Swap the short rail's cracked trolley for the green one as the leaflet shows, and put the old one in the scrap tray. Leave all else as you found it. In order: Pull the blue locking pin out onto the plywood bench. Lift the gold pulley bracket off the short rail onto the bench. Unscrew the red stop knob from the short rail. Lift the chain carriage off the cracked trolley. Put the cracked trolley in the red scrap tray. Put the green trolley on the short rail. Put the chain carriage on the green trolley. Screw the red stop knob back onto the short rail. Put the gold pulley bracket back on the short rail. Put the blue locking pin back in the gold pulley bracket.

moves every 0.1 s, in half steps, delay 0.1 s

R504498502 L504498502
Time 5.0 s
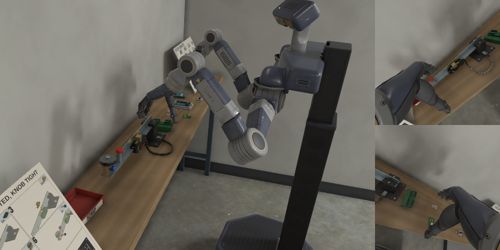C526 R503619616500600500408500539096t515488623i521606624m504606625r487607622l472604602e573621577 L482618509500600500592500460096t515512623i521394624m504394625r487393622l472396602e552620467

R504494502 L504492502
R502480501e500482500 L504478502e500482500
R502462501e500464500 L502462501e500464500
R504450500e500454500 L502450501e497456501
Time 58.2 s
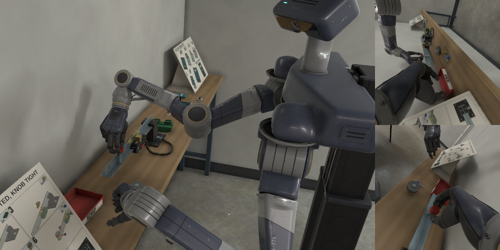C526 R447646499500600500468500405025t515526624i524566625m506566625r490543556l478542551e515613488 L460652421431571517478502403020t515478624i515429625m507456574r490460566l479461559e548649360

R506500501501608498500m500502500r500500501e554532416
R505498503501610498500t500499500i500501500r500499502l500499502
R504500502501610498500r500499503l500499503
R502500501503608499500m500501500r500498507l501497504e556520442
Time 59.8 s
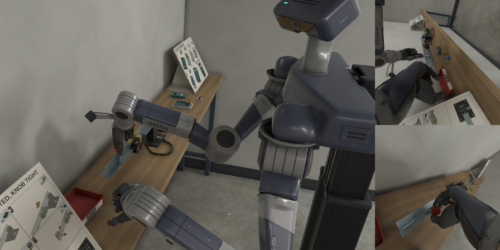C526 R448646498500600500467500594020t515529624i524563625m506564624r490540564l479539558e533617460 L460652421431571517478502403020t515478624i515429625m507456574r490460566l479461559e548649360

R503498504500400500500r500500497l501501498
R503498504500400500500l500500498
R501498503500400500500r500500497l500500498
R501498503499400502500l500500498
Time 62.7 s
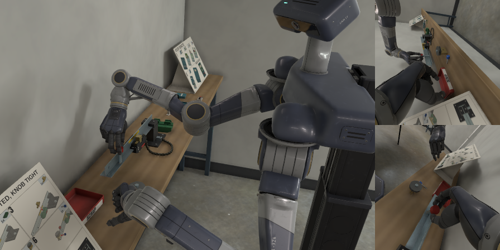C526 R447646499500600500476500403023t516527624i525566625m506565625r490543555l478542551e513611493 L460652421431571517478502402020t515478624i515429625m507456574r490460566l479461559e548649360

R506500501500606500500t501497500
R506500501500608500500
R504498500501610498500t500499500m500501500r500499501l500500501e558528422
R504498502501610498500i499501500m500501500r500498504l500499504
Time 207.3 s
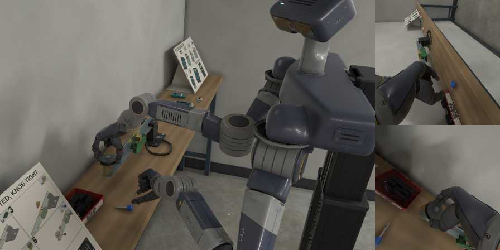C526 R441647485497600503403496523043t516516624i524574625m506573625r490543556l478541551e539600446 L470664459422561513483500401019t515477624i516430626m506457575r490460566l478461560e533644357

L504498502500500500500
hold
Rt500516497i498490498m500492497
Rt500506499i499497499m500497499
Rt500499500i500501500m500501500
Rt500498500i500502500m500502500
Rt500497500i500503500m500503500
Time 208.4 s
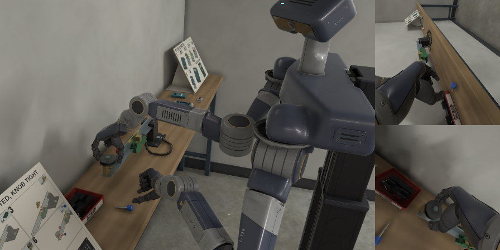C526 R441647485497600503403496523066t515505624i524587625m507586625r490542558l478541553e539600447 L470664459422561513483500401019t515477624i516430626m506457575r490460566l478461560e533644357

R502500501r500499503
Rl500500503
Rr500500502l500500502
R504494502l500500502
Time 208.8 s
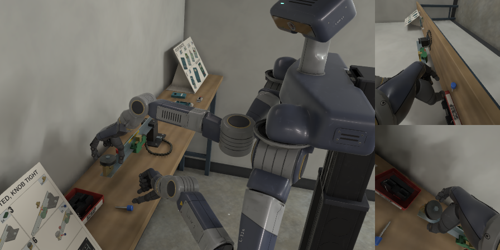C526 R441647485497600503403496523070t515504624i524589625m507589625r490541561l479540557e539600447 L470664459422561513483500401019t515477624i516430626m506457575r490460566l478461560e533644357

R504476502
R502452501r500500502e496472500
R503436504498502499500e492462502
R503428506497502496500r500500502e488456505
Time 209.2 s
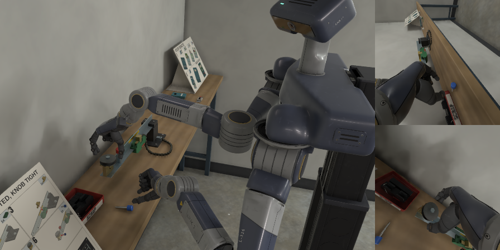C526 R441640485497600502403496523070t515504624i524589625m507589625r490541564l479540559e539597446 L470664459422561513483500401019t515477624i516430626m506457575r490460566l478461560e533644357

R505430507497500496500r500499501
R505438507497500496500
R503456506
R503476504
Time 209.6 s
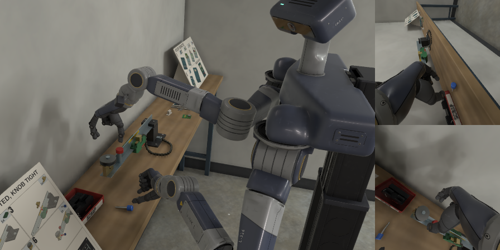C526 R442626486499600501403499524070t515504624i524589625m507589625r490540566l479540559e536588448 L470664459422561513483500401019t515477624i516430626m506457575r490460566l478461560e532644357

R504488502
hold
hold
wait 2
L495514502
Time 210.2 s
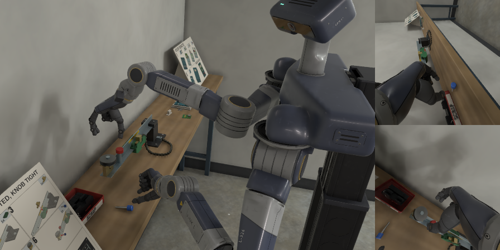C526 R442624486500600501403499524070t515504624i524589625m507589625r490540566l479540559e536587448 L470664459422561513483500401019t515477624i516430626m506457575r490460566l478461560e532644357

L486530504
L482536504
L485534503
L489530503
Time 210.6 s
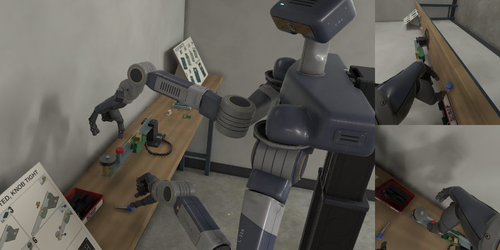C526 R442624486500600501403499524070t515504624i524589625m507589625r490540566l479540559e536587448 L467670460422561513483500401019t515477624i516430626m506457575r490460566l478461560e532645357

L496526503
L499520502
L500514500
L502506501
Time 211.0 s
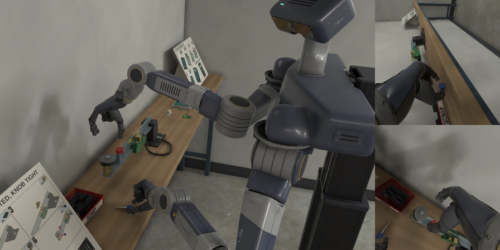C526 R442624486500600501403499524070t515504624i524589625m507589625r490540566l479540559e536587448 L465676460422561513483500401019t515477624i516430626m506457575r490460566l478461560e532645358

L502502501
hold
Lt500497501i500505500
Lt500496501i500506500
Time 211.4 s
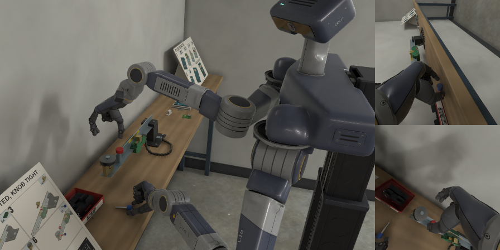C526 R442624486500600501403499524070t515504624i524589625m507589625r490540566l479540559e536587448 L465677460422561513483500401019t515477624i516430626m506457575r490460566l478461560e533646358

Lt500495500i500506500
Lt500494500i500506500
Lt500494500i500506500
Lt500495500i500506500
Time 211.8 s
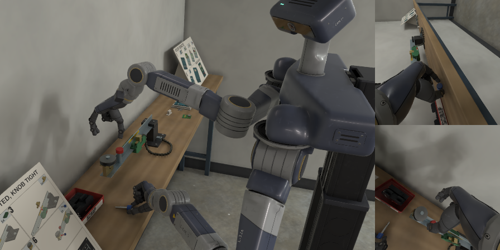C526 R442624486500600501403499524070t515504624i524589625m507589625r490540566l479540559e536587448 L465677460422561513483500401009t515471625i516437626m506457575r490460566l478461560e532646358

Lt500494500i501507500
Lt500496498i501505498m500500499l501500499
Lt501491497i502509496m500500497r500500498l501500498
Lt501487496i502512495r500500497l501500497
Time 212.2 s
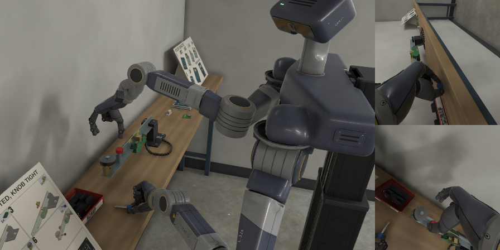C526 R442624486500600501403499524070t515504624i524589625m507589625r490540566l479540559e536587448 L465677460422561513483500401006t515469625i516441626m506457574r490460566l479461559e532646358

Lt501487496m500500497
Lm500500497r500500497l501500497
Lm500500497r500500497
Lm500500497l500500498
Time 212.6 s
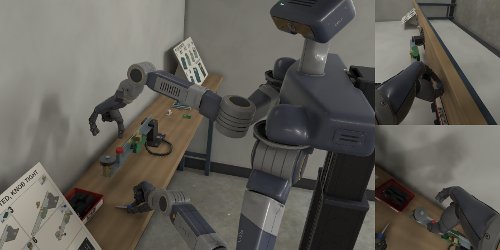C526 R442624486500600501403499524070t515504624i524589625m507589625r490540566l479540559e536587448 L465677460422561513483500401005t515468624i516441626m506456570r490460562l479461556e532646358

Lm500500497r500500497l500500498
L504494502
L504468502m500500497r500499497l500499498
L503442504500502500500
L505436516501502503500m500500497l500499498e474492506
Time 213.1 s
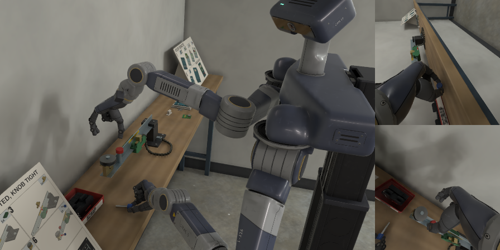C526 R442624486500600501403499524070t515504624i524589625m507589625r490540566l479540559e536587448 L465672460422561514483500401005t515468624i516441626m506456566r490460558l479460553e530644358

L507442529501504507500r499499498e480508521
L511452547502506510500e479518534
L512460558501506514500t502489497m500499499r500499499l500499499
L509466564503508515500
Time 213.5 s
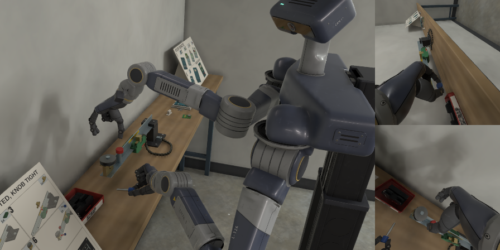C526 R442624486500600501403499524070t515504624i524589625m507589625r490540566l479540559e536587448 L466662466420557516480500402005t515468624i516441626m506456564r490459557l479459552e526645362

L505472559504508514500m500499499r500498499
L489482542502504508500
L476490524
L477496513501500503500
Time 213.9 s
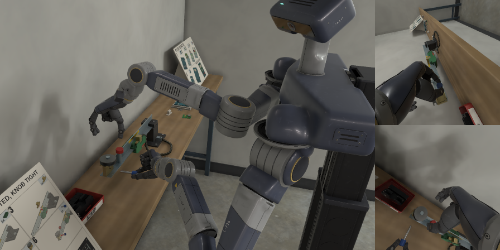C526 R442624486499600501403499524070t515504624i524589625m507589625r490540566l479540559e536587448 L465656478416550521476500403006t516468624i516441625m506455563r490457556l478458551e521649371

L486498506
L495498502
L499498502
hold
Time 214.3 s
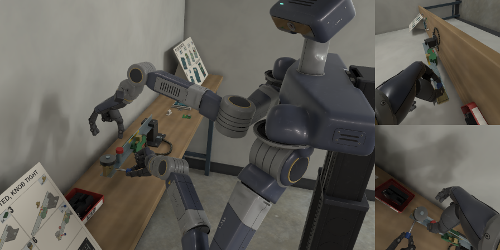C526 R442624486500600501403499524070t515504624i524589625m507589625r490540566l479540559e536587448 L461655479415549521476500403006t516468624i516441625m506455563r490457556l478458551e518647372

hold
hold
L492500502500502500500
L484498505
L481498506
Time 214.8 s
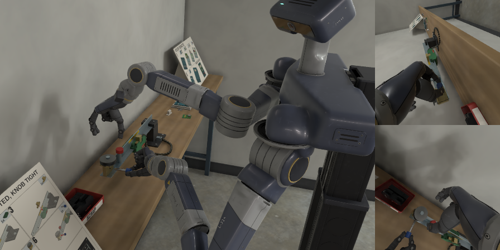C526 R442624486500600501403499524070t515504624i524589625m507589625r490540566l479540559e536587448 L460655480416549522475500403006t516468624i516441625m506455563r490457556l478458551e517647372

L486498506
L488498505
L491498504
L496498503
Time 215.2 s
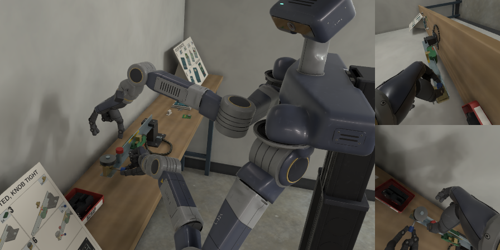C526 R442624486500600501403499524070t515504624i524589625m507589625r490540566l479540559e536587448 L456655480416549522475500403006t516468624i516441625m506455563r490457556l478458551e514645373

hold
L502500501
hold
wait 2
L493500505
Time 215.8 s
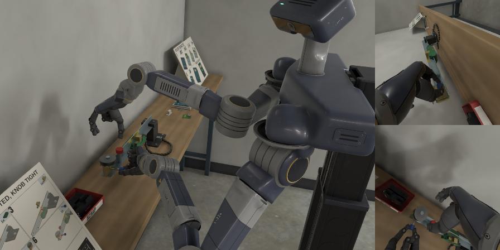C526 R442624486500600501403499524070t515504624i524589625m507589625r490540566l479540559e536587448 L455655481416549522475500403006t516468624i516441625m506455563r490457556l478458551e513644373

L481500506
L476498507
L477498508
L480498508
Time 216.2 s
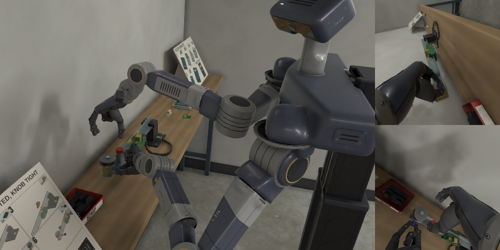C526 R442624486500600501403499524070t515504624i524589625m507589625r490540566l479540559e536587448 L451655482416549522475500403006t516468624i516441625m506455563r490457556l478458551e510642374

L483496507
L488496505
L492498502
L496500503
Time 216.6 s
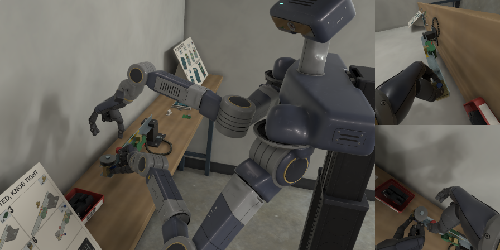C526 R442624486500600501403499524070t515504624i524589625m507589625r490540566l479540559e536587448 L447655483416549522475500403006t516468624i516441625m506455563r490457556l478458551e507640375

hold
hold
hold
hold
Lt501494498i501506498
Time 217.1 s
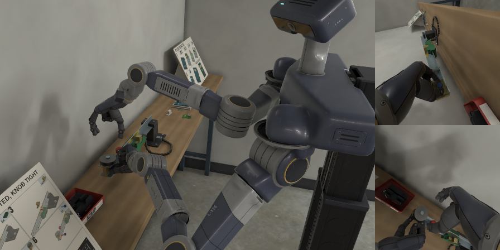C526 R442624486500600501403499524070t515504624i524589625m507589625r490540566l479540559e536587448 L447655483416549522475500403006t516469624i516441625m506455563r490457556l478458551e507640375

Lt499500500i500501500
Lt500501500i500498500
Lt500502500i500497500
Lt500503500i499496500
Lt500508500i499491500m500500502r500501502l500501501
Lt499510500i499491500m500503504r500504503l501503503
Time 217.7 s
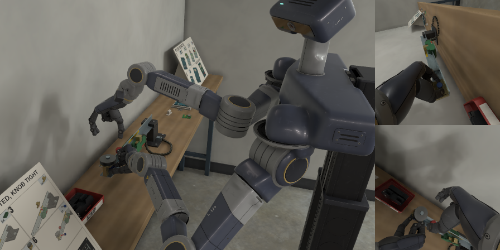C526 R442624486500600501403499524070t515504624i524589625m507589625r490540566l479540559e536587448 L446655483416549522475500403013t516473624i516435626m506455563r490457556l478459551e506640375

Lt499510500m500500505r500501505l501502505
Lm500500506r500501504l500501503
Lt499501500m500500506r500499505l500500502
L510496498m500500505l500500502
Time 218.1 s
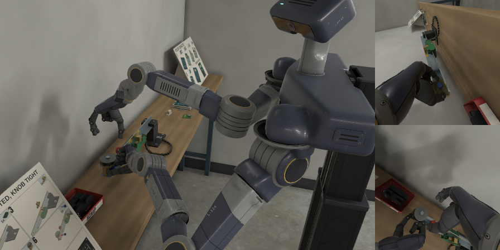C526 R442624486500600501403499524070t515504624i524589625m507589625r490540566l479540559e536587448 L446655483416549522475500403024t515482624i515429626m506456569r490459561l478461555e507640375

L525492495t500497500m500501503r500499503
L536490492t500506500i500491500m500500502r500500502
L539488487t500511500i500487500l500500502
L539486478t500510500
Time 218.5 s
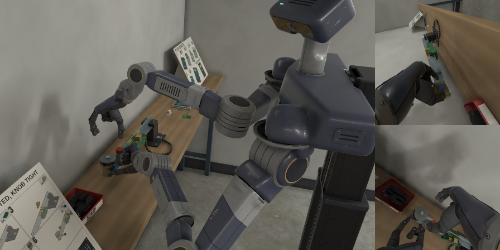C526 R442624486500600501403499524070t515504624i524589625m507589625r490540566l479540559e536587448 L452654481416549522475500403027t515483624i515424626m507457573r490459565l478461557e509641374

L544484464r500501501
R502498501 L544484456l501500501
L543482453
R515496510 L541484456
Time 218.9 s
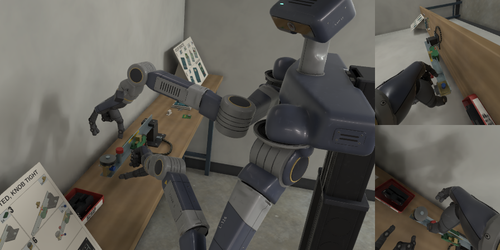C526 R442624486500600501403499524070t515504624i524589625m507589625r490540566l479540559e536587448 L460651473415549522475500403040t515491624i515416626m507457574r490460566l479461559e516643367

R537494524498502499500 L535486464
R553494533e518486487 L527490476
R555494536e518492487 L517494484
R555494536e512514490 L509496491
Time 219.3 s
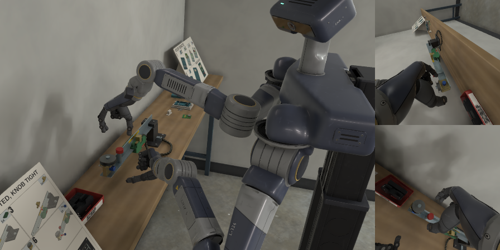C526 R450623491500600500403500525070t515504624i524589625m507589625r490540566l479540559e539586446 L467648466416549522475500403040t515491624i515416626m507457574r490460566l479461559e524642359

R555494536e508518493
R555492534 L503498499
R553492533
R545494526
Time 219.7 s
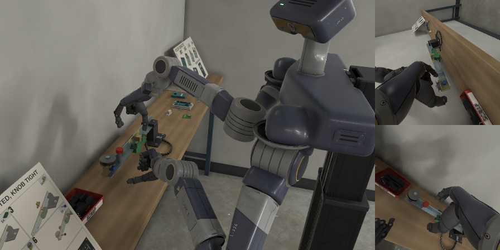C526 R461622499500600500403500525070t515504624i524589625m507589625r490540566l479540559e542588444 L467648465416549522475500403040t515491624i515416626m507457574r490460566l479461559e524641358

R529496518
R517498511
hold
R504498505
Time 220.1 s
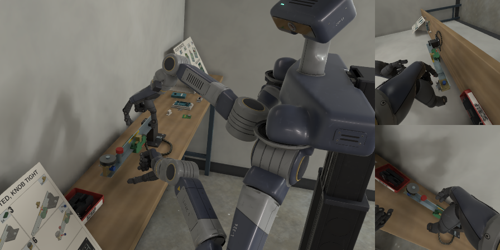C526 R466621502500600500403500525070t515504624i524589625m507589625r490540566l479540559e543587443 L468648465416549522475500403040t515491624i515416626m507457574r490460566l479461559e525641358

hold
hold
hold
R502500501
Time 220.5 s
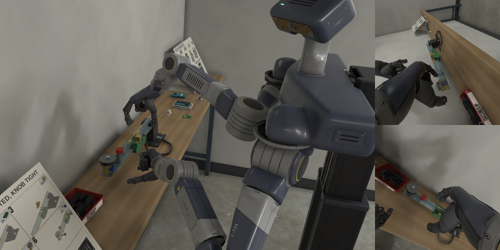C526 R467621502500600500403500525070t515504624i524589625m507589625r490540566l479540559e543587443 L468648465416549522475500403040t515491624i515416626m507457574r490460566l479461559e525641358

hold
hold
hold
hold
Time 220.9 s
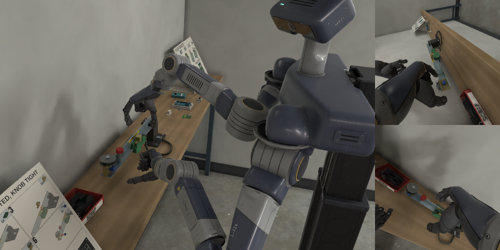C526 R466621502500600500403500525070t515504624i524589625m507589625r490540566l479540559e543587443 L468648465416549522475500403040t515491624i515416626m507457574r490460566l479461559e525641358

hold
hold
hold
hold
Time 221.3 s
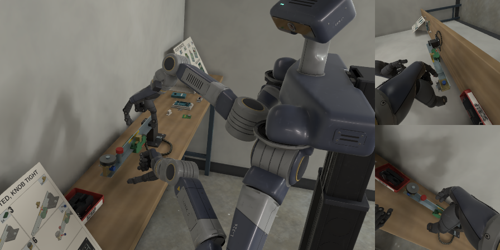C526 R466621502500600500403500525070t515504624i524589625m507589625r490540566l479540559e543587443 L468648465416549522475500403040t515491624i515416626m507457574r490460566l479461559e525641358

done
